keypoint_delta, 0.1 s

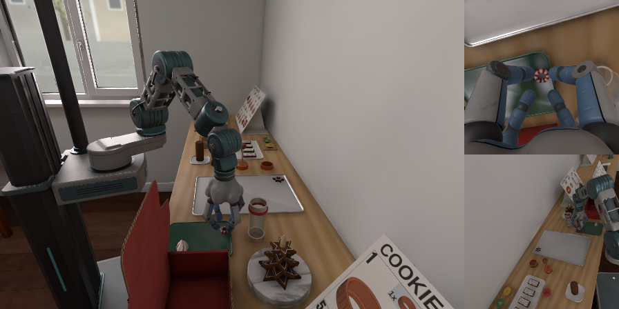R -15 494 584, 0 100 0, 58 0 -82, 37, tips 0 -28 158, 28 0 158, 0 28 157, -28 0 157. Base. Camera 540, 1 42 91, 100 -2 0

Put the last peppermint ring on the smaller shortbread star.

R499501500503500496498500503i500500500m500500500r500500500 B500500500
